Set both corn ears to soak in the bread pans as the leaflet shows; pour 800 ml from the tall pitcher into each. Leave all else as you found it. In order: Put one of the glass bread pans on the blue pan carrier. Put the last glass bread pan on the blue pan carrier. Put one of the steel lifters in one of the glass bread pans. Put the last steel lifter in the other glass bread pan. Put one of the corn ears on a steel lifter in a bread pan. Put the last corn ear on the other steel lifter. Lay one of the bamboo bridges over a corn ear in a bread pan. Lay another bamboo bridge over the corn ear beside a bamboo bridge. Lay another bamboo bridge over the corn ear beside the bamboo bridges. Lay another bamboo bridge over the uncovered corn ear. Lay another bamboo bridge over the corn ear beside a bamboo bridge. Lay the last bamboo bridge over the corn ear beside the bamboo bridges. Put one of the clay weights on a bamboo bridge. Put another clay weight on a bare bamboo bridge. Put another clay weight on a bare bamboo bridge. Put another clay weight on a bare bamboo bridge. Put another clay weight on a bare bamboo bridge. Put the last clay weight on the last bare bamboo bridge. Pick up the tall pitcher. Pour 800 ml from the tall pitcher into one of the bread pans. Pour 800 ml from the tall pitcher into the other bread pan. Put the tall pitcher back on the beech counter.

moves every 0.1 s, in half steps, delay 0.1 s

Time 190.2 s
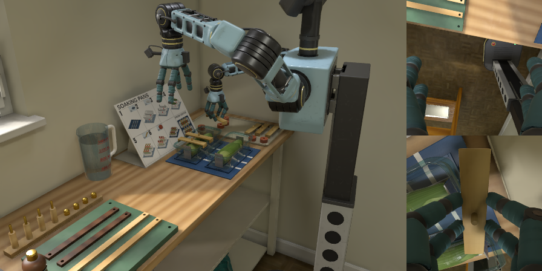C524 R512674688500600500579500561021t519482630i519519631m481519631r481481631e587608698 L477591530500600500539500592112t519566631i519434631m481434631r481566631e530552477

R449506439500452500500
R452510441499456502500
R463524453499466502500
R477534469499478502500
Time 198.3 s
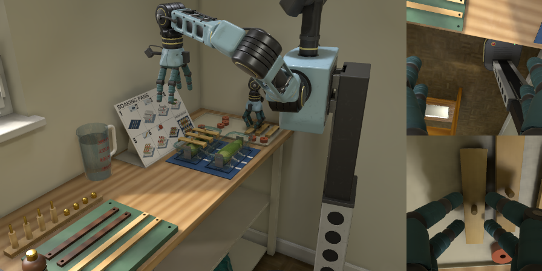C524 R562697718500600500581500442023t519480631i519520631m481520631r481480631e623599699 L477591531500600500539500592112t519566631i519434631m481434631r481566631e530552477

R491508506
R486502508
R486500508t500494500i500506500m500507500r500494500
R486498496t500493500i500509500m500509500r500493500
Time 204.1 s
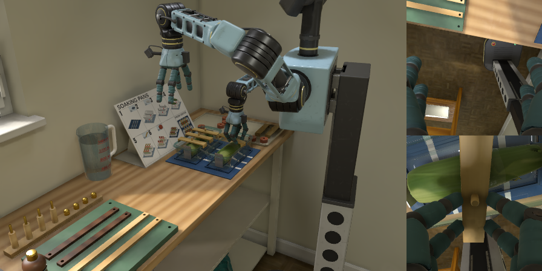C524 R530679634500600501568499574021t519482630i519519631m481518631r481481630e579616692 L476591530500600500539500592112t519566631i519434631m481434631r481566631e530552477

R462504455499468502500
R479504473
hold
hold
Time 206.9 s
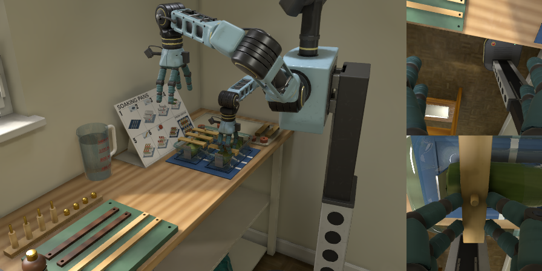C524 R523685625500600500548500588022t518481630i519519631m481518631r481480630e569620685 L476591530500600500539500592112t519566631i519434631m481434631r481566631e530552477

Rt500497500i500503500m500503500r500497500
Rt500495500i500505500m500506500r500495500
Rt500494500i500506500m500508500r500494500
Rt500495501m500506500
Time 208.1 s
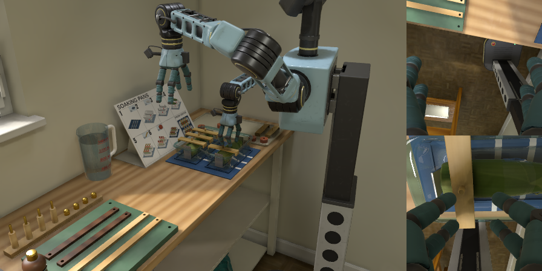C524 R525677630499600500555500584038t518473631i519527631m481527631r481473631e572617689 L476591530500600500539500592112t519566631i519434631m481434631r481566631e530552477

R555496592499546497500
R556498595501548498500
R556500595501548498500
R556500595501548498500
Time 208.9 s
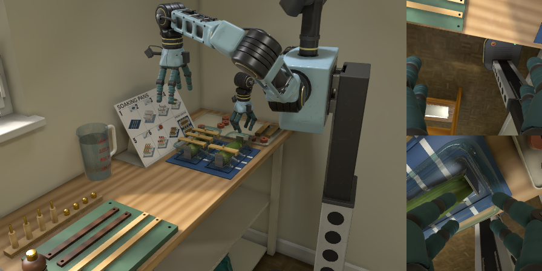C524 R543676661500600499590501543038t518473631i519527631m481527631r481473631e605606700 L477591530500600500539500592112t519566631i519434631m481434631r481566631e530552477

R556498595501548498500
R554500594501548498500
R554500594501548498500
R554500594501548498500
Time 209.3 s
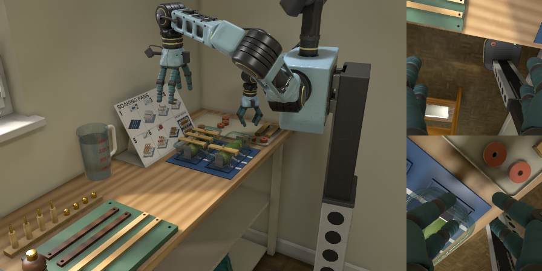C524 R552676677500600499599500516038t518473631i519527631m481527631r481473631e620599700 L477591530500600500539500592112t519566631i519434631m481434631r481566631e530552477

R556498595503548499500
R556498595503548499500
R556500595502548501500
R554502594500548500500
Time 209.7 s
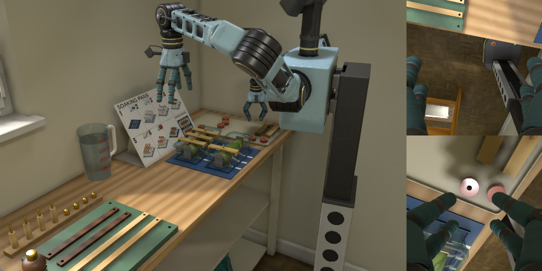C524 R561676693500600500599500487038t518473631i519527631m481527631r481473631e631593696 L477591530500600500539500592112t519566631i519434631m481434631r481566631e530552477

R554506594500548500500
R552516593501546498500
R549538583501542498500
R543560570501536498500
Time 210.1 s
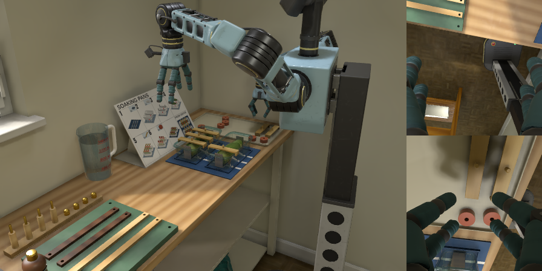C524 R569678709500600499592500461038t518473631i519527631m481527631r481473631e636589694 L477591530500600500539500592112t519566631i519434631m481434631r481566631e530552477

R529572544
R515568521
R507546504502504501500
R501522498
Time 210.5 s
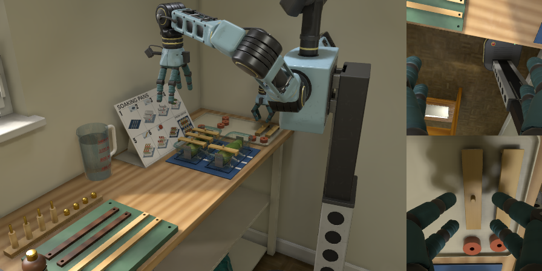C524 R574689717501600499586499449038t518473631i519527631m481527631r481473631e634591695 L477591531500600500539500592112t519566631i519434631m481434631r481566631e530552477

hold
hold
hold
hold
hold
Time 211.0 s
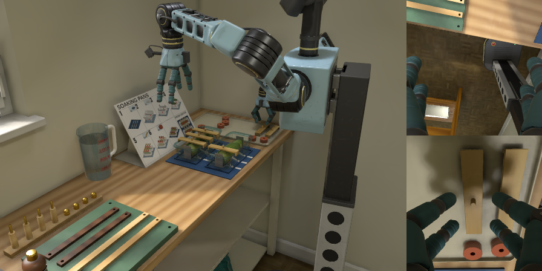C524 R574691717500600499586500449038t518473631i519527631m481527631r481473631e633592696 L477591530500600500539500592112t519566631i519434631m481434631r481566631e530552477

hold
R499498497
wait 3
R501520498502498501500
R501540498
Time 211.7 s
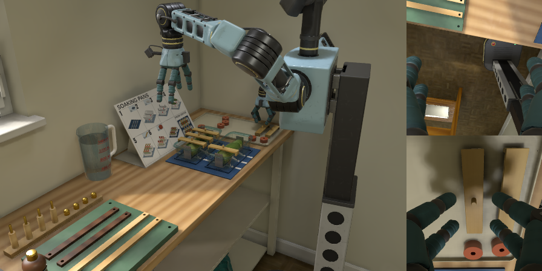C524 R574691717500600499586500449038t518473631i519527631m481527631r481473631e633592696 L477591530500600500539500592112t519566631i519434631m481434631r481566631e530552477

R501554498
R501554498
R502538497
hold
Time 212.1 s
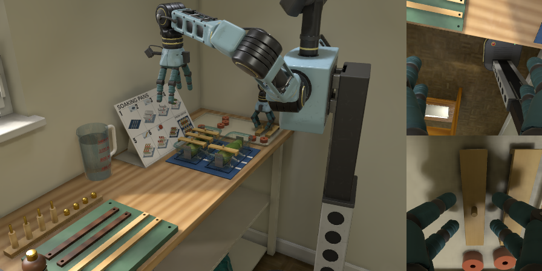C524 R574699717500600500586500450038t518473631i519527631m481527631r481473631e629595697 L477591530500600500539500592112t519566631i519434631m481434631r481566631e530552477

hold
R501500498t500505500i500495500m500494500r500505500
Ri500490500m500490500r500510500
Rt500505500i500494500m500495500r500506500
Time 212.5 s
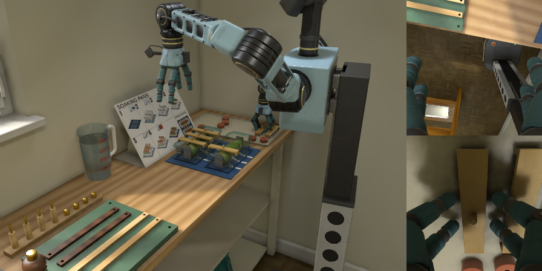C524 R574701716500600500586500450036t518474631i519527631m481526631r481474631e629596697 L477591530500600500539500592112t519566631i519434631m481434631r481566631e530552477

Rt500505500i500495500m500495500r500504500
Rt500505500i500496500m500500499r500499500
Rt500510497i500485495m500484495r500515495
Rt500519491i500470485m500469485r500530486
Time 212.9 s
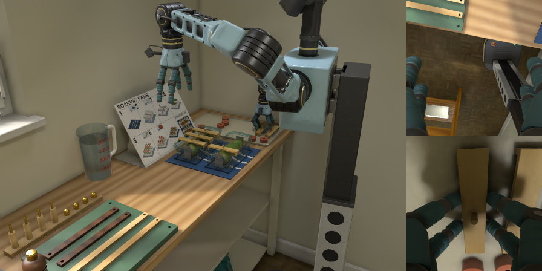C524 R573701717500600500586500450025t518479632i519521631m481521631r481479631e628596697 L477591531500600500539500592112t519566631i519434631m481434631r481566631e530552477

Rt500525487i500462477m500462478r500538478
Rt500523489i500464479m500464480r500535480
Ri500464479m500464479r500536480
Rt500523489i500462477m500462477r500537478
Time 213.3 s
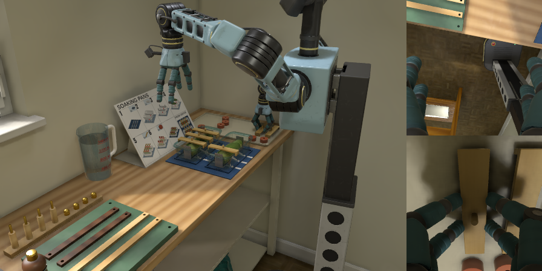C524 R573701717500600500586500450021t518481630i519519631m481519631r481481630e628596697 L477591530500600500539500592112t519566631i519434631m481434631r481566631e530552477

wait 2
R501474498
R501446498501498498500
R500410496
R496388491500496500500e542468482
R485386471500484500500e542472479
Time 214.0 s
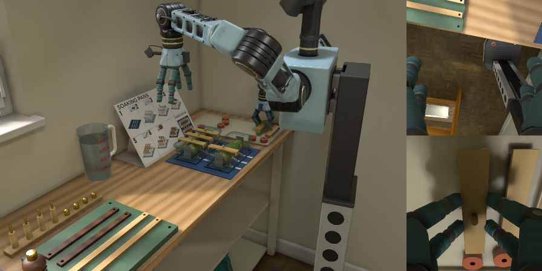C524 R573694717500600500587500450021t518481630i519519631m481519631r481481630e631593696 L477591531500600500539500592112t519566631i519434631m481434631r481566631e530552477

R471400448500472500500e525488487
R460428432498460499500
R452454422498456499500
R450476418498452499500
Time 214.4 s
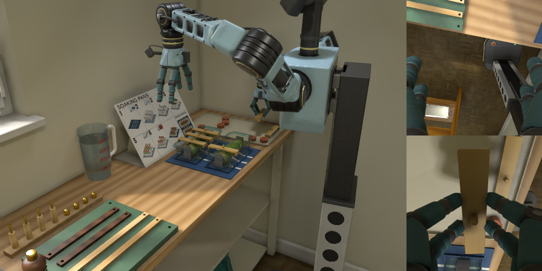C524 R569677710500600501592500462021t518481630i519519631m481519631r481481630e637589693 L477591530500600500539500592112t519566631i519434631m481434631r481566631e530552477

R450486418500452500500
R451494417500452500500
R451496417500452500500
R453498418498452499500
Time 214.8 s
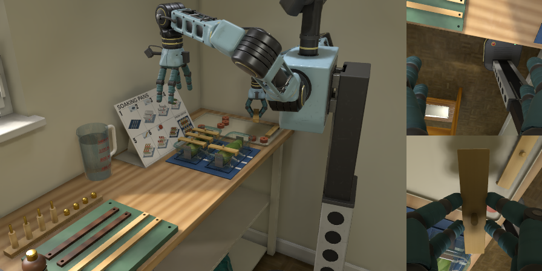C524 R561674697500600501599500489021t518481630i519519631m481519631r481481630e632592696 L477591531500600500539500592112t519566631i519434631m481434631r481566631e530552477

R453500418497452501500
R450500418497452501500
R450500418499452502500
R450500418500452500500
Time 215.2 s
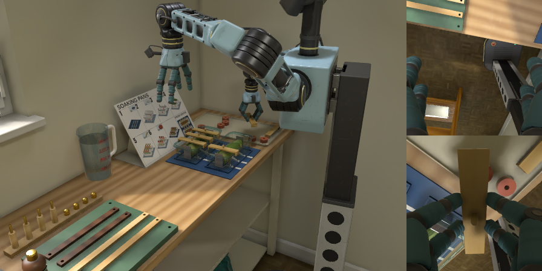C524 R552674683501600500599499517021t518481630i519519631m481519631r481481630e623596699 L477591530500600500539500592112t519566631i519434631m481434631r481566631e530552477

R453500418500454500500
R453500418500454500500
R453498418499452502500
R450498418499452502500
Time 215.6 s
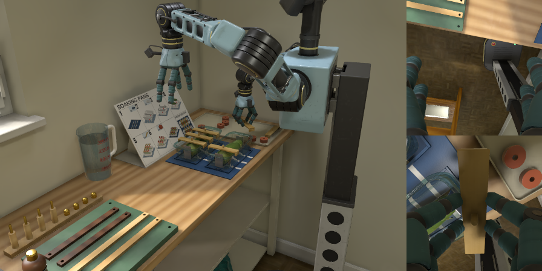C524 R544674669501600501590499543021t518481630i519519631m481519631r481481630e611603701 L477591530500600500539500592112t519566631i519434631m481434631r481566631e530552477

R452500419499452502500
R452502419500452500500e407528486
R453502418500452500500
R452504419500454500500
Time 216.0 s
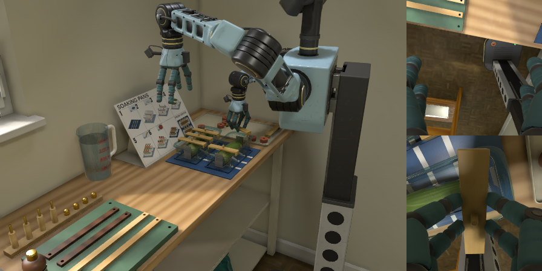C524 R535674656501600501574499567021t518481630i519519631m481519631r481481630e597609699 L477591530500600500539500592112t519566631i519434631m481434631r481566631e530552477

R455510422499456502500i500462476
R465524440499466502500
R478536460499476502500
R490530479
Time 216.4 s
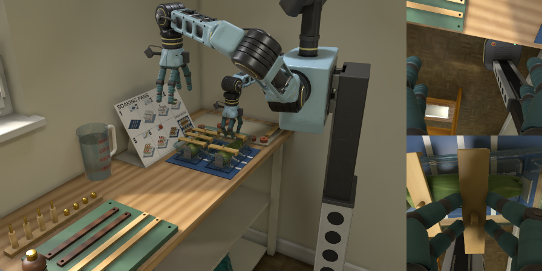C524 R527676643501600501555499583021t518481630i519519631m481519631r481481630e582613695 L476591530500600500539500592112t519566631i519434631m481434631r481566631e530552477

hold
hold
hold
hold
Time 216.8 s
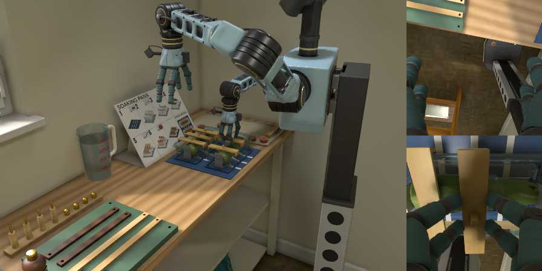C524 R526680640500600501551499586021t518481630i519519631m481519631r481481630e580615693 L477591530500600500539500592112t519566631i519434631m481434631r481566631e530552477

hold
hold
R503500502
hold
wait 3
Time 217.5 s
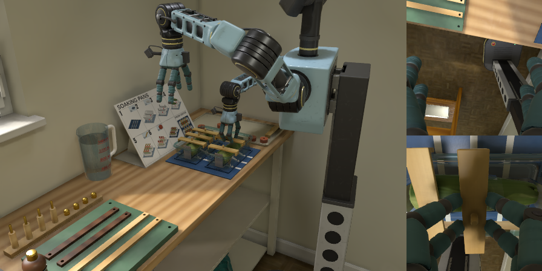C524 R526680640500600500551500586021t518481630i519519631m481519631r481481630e580615693 L477591530500600500539500592112t519566631i519434631m481434631r481566631e530552477

R502510501i500461475m500461476r500538477
R502520501498500499500
R502528501
R502528501
R502520501
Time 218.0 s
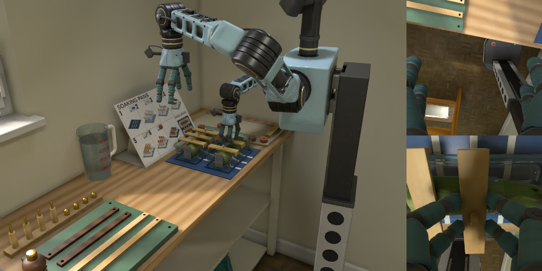C524 R526683641501600500551500586021t518481630i519518630m481519631r481481630e580616693 L476591530500600500539500592112t519566631i519434631m481434631r481566631e530552477

hold
hold
hold
Rt500518493i500469483m500469484r500530485
Rt500506498i500489496m500489496r500511496
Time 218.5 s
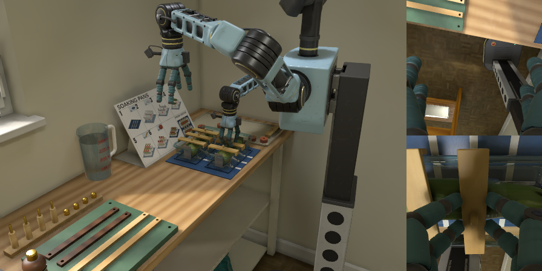C524 R526685641501600500551500586021t518481630i519518630m481519631r481481630e580617693 L477591530500600500539500592112t519566631i519434631m481434631r481566631e530552477

Rt500499500i500501500m500501500r500499500
Rt500497500i500503500m500503500r500497500
Rt500496500i500505500m500505500r500495500
Rt500494500i500507500m500507500r500494500
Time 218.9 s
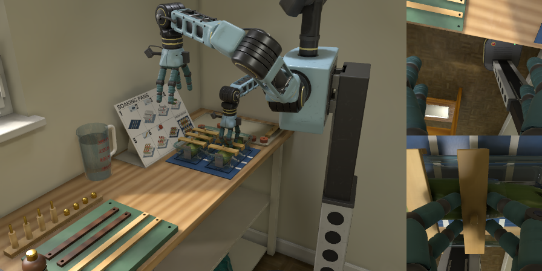C524 R526685641501600500551500586026t518479630i519521631m481521631r481479631e580617693 L477591530500600500539500592112t519566631i519434631m481434631r481566631e530552477

hold
Ri500503500m500503500
R503494499
R504476500
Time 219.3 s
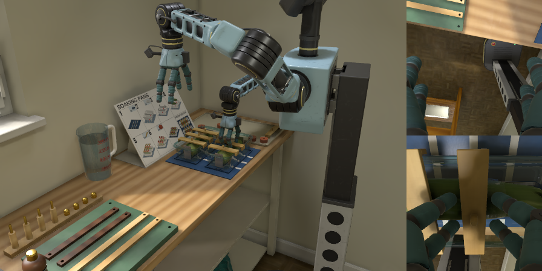C524 R526685641501600500551500586038t518473630i519527631m481527631r481473631e580617693 L476591530500600500539500592112t519566631i519434631m481434631r481566631e530552477

R507456504500504500500
R521454523500514500500t500500501
R539464544500528500500
R554482560500538500500
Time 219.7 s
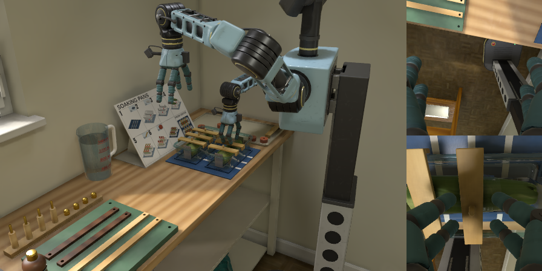C524 R527680642501600500553500585038t518473631i519527631m481527631r481473631e582615694 L476591530500600500539500592112t519566631i519434631m481434631r481566631e530552477

R562494570500546500500t500501500i500499500m500499500r500501500
R567500573500548500500
R566502575500550500500
R566502575500548500500
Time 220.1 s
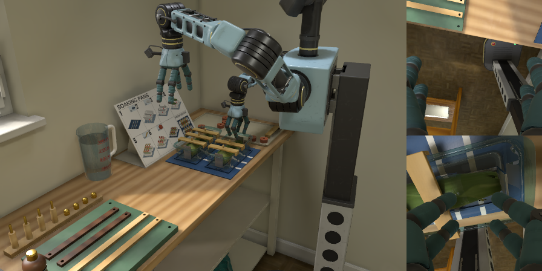C524 R536678653500600499572501570037t518473631i519527631m481527631r481473631e596610699 L477591530500600500539500592112t519566631i519434631m481434631r481566631e530552477

R566504575501548498500
R567504573501548498500
R567504573501550498500t500501500i500499500m500499500
R566502575502550501500i500500501m500500501
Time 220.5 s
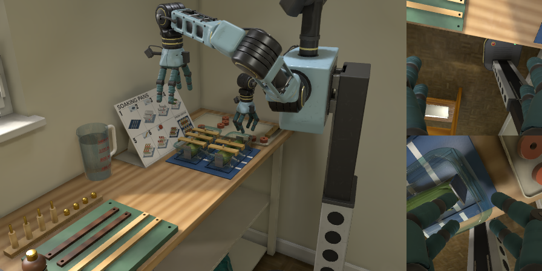C524 R547679665500600499589500547037t518473631i519526631m481526631r481474631e612604700 L477591530500600500539500592112t519566631i519434631m481434631r481566631e530552477

R566502575500548500500m500500501
R566502575501548498500m500501500
R566504575501548498500m500500499
R567504573501550498500
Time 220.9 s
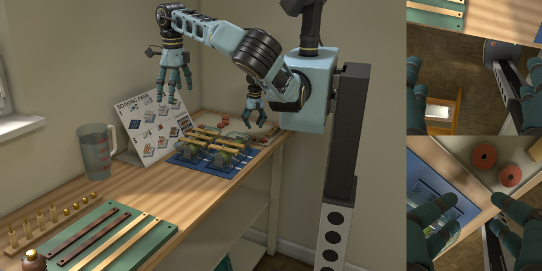C524 R557679678499600499598501520036t518474631i519526632m481526632r481474631e626596698 L477591530500600500539500592112t519566631i519434631m481434631r481566631e530552477

R567502573500548500500m500499500
R567502573500550500500i500499499
R566504575502548501500e549474472
R566506575503548499500e539478475
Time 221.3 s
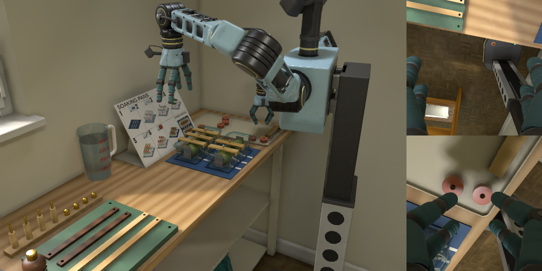C524 R568680691500600499600500491036t518474631i519526632m481526631r481474631e636589694 L477591530500600500539500592112t519566631i519434631m481434631r481566631e530552478

R567510573501548498500
R565518572500548500500
R562530570500546500500
R544546550500534500500
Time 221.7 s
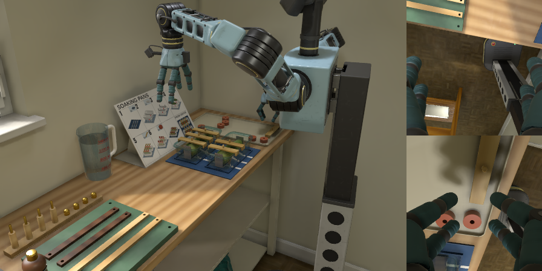C524 R579682704499600500593500463035t518474631i519525631m481526631r481474631e642585690 L477591530500600500539500592112t519566631i519434631m481434631r481566631e530552477

R528554527
R513544509503508499500
hold
hold
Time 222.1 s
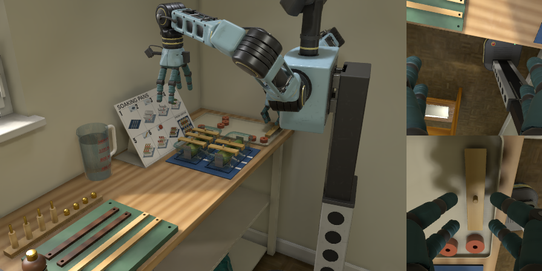C524 R585690710499600499586500450035t518474631i519525631m481526631r481474631e641586691 L477591531500600500539500592112t519566631i519434631m481434631r481566631e530552477

R501500498
hold
hold
hold
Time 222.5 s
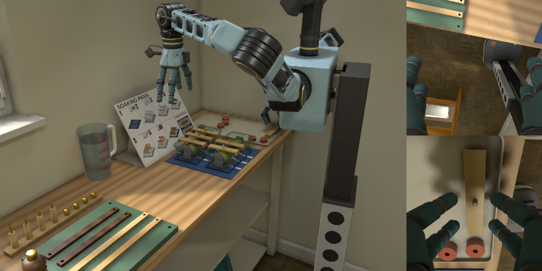C524 R585691710499600500586501449035t518474631i519525631m481526631r481474631e640586691 L477591530500600500539500592112t519566631i519434631m481434631r481566631e530552477

hold
R499498497
hold
hold
hold
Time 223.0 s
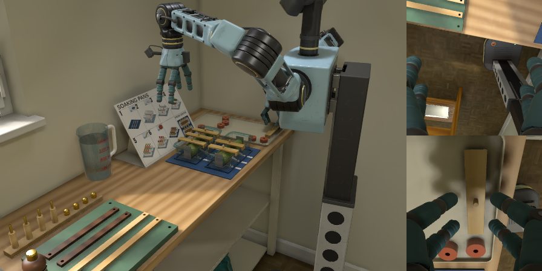C524 R585691710500600500586501449035t518474631i519525631m481526631r481474631e640586691 L477591530500600500539500592112t519566631i519434631m481434631r481566631e530552477

R501518498
R502534497498500499500
R502542497
R502538497
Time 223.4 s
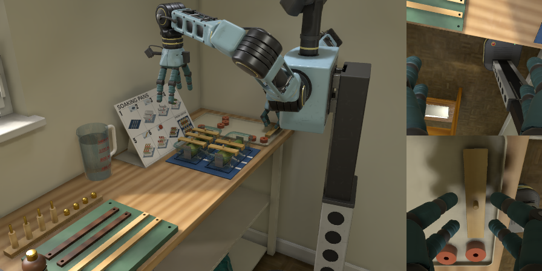C524 R585694710500600500586500449035t518474631i519525631m481526631r481474631e639587692 L477591530500600500539500592112t519566631i519434631m481434631r481566631e530552477

R501534498
R502530497
R503520499
R501510498
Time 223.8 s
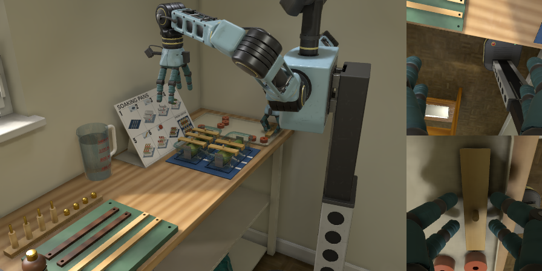C524 R585700710500600499586500449035t518474631i519525631m481526631r481474631e636590694 L477591531500600500539500592112t519566631i519434631m481434631r481566631e530552477

hold
Rt500505500i500496500m500495500r500505500
Rr500509500
Rt500505500i500496500m500495500r500504500
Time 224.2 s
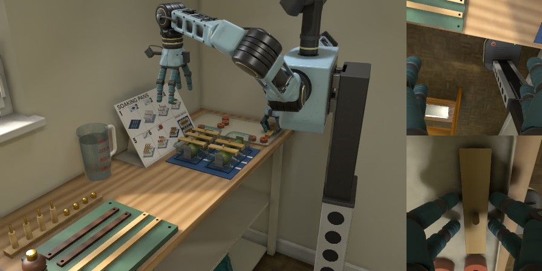C524 R585701710500600499586500449031t518477631i519524631m481524631r481476631e635591694 L477591530500600500539500592112t519566631i519434631m481434631r481566631e530552477

Rt500505500i500496500m500495500r500504500
Ri500496500m500499500r500499500
Rt500505498i500492498m500491497r500509498
Rt500515493i500476490m500475489r500524490
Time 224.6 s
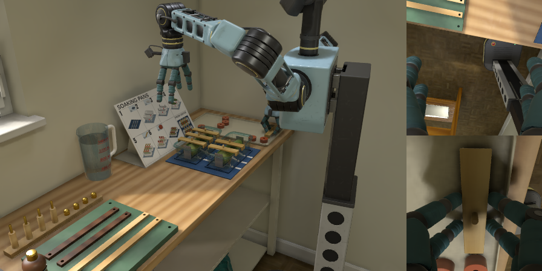C524 R585701710500600499586500449025t518480632i519521631m481521632r481479631e635591694 L477591530500600500539500592112t519566631i519434631m481434631r481566631e530552477

Rt500524488i500464480m500464480r500536480
Ri500465481r500534481
Ri500464480m500464479r500534480
Ri500463479m500463478r500535480
Rt500523489
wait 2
R501474498
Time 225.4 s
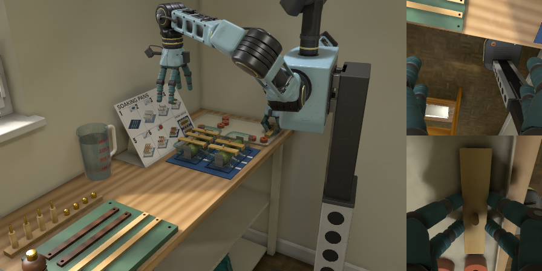C524 R585701710500600499586500449021t518482630i519520631m481519631r481482630e635591694 L477591530500600500539500592112t519566631i519434631m481434631r481566631e530552477

R501446498
R500410496e541468474
R497388493500496500500e550464466
R483386478500484500500
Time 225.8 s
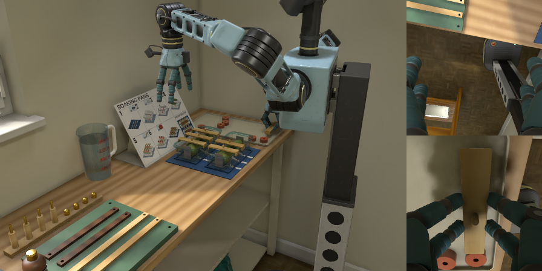C524 R585694710500600500586500449021t518482630i519520631m481519631r481482630e639587692 L477591531500600500539500592112t519566631i519434631m481434631r481566631e530552477

R468400461500470500500
R457428449500460500500
R449454442500454500500
R446474440498452499500
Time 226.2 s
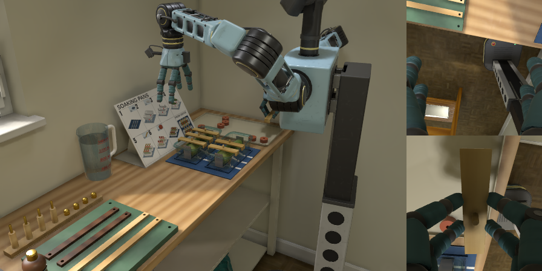C524 R580677705500600500592500461021t518482630i519520631m481519631r481482630e644583688 L477591530500600500539500592112t519566631i519434631m481434631r481566631e530552478

R447488438498452499500
R449494439500452500500
R449498439499452502500
R447498438499452502500
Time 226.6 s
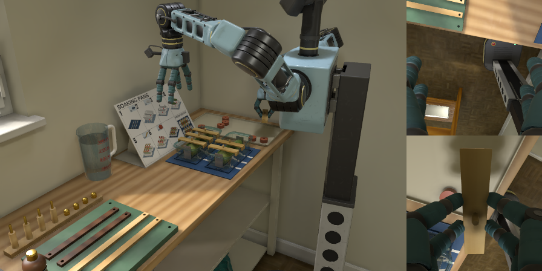C524 R571674695501600500599499488021t518482630i519520631m481519631r481482630e640586691 L477591531500600500539500592112t519566631i519434631m481434631r481566631e530552478

R446498440499452502500
R446498440500452500500
R446500440500452500500
R447500438500452500500
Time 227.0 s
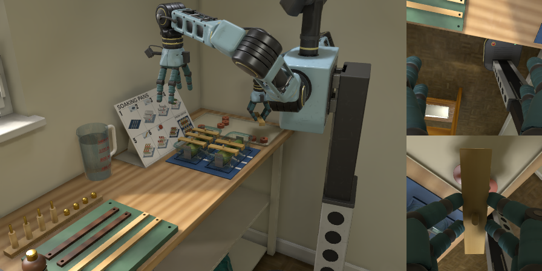C524 R562674685500600500599500517021t518482630i519520631m481519631r481482630e632591696 L477591530500600500539500592112t519566631i519434631m481434631r481566631e530552477

R447500438499452502500
R447498438499454502500
R448498441499454502500
R448498441499452502500
